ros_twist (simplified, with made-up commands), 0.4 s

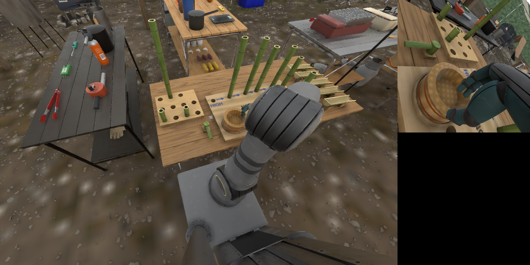R 305 -198 124, 10 5 -99, 82 56 11, 32, tips 13 17 104, 18 62 106, 3 62 105. Base. Head -17 59. Camera 4 138 626, 50 -15 -85, -29 -96 0

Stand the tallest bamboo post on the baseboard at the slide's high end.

twist: {linear: {x: -0.001, y: 0.001, z: 0.095}, angular: {x: 0.00, y: 0.00, z: 0.00}}
gripper: {position: 0.032}
thumb: {thumb_x: 0.000, thumb_y: 0.000, thumb_z: 0.000}
index: {index_x: 0.000, index_y: 0.000, index_z: 0.000}
middle: {middle_x: 0.000, middle_y: 0.000, middle_z: 0.000}
cmd_vel: {linear: {x: 0.000, y: 0.000}, angular: {z: 0.000}}
head: {pan: 0.00, tilt: 0.00}
